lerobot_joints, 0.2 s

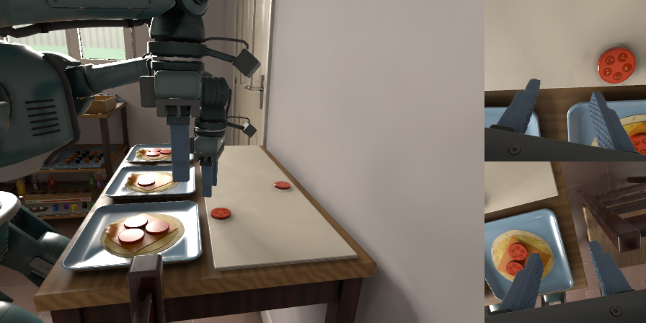R joints 128 62 -107 112 -68 99 -131, 387 -284 182, 0 1 -100, 0 -100 -1, 51. L joints 105 4 -105 83 107 -79 60, 442 -49 50, -1 0 -100, -27 -96 0, 55. Torso joints 265. Base. Camera 398 -662 310, 18 93 -31, 98 -18 3
{"right_j1.pos": 127.8, "right_j2.pos": 62.4, "right_j3.pos": -106.7, "right_j4.pos": 112.2, "right_j5.pos": -67.5, "right_j6.pos": 99.3, "right_j7.pos": -130.8, "right_grip.pos": 46, "left_j1.pos": 104.6, "left_j2.pos": 3.9, "left_j3.pos": -105.1, "left_j4.pos": 82.9, "left_j5.pos": 107.3, "left_j6.pos": -78.6, "left_j7.pos": 59.8, "left_grip.pos": 50, "t1.pos": 265.1, "forward.pos": 0.0, "left.pos": 0.0, "turn_left.pos": 0.0}

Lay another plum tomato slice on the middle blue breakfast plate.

{"right_j1.pos": 127.8, "right_j2.pos": 62.3, "right_j3.pos": -106.7, "right_j4.pos": 111.9, "right_j5.pos": -67.7, "right_j6.pos": 99.5, "right_j7.pos": -130.9, "right_grip.pos": 46, "left_j1.pos": 103.2, "left_j2.pos": -4.8, "left_j3.pos": -104.8, "left_j4.pos": 70.4, "left_j5.pos": 108.2, "left_j6.pos": -80.0, "left_j7.pos": 60.8, "left_grip.pos": 50, "t1.pos": 264.8, "forward.pos": 0.0, "left.pos": 0.0, "turn_left.pos": 0.0}
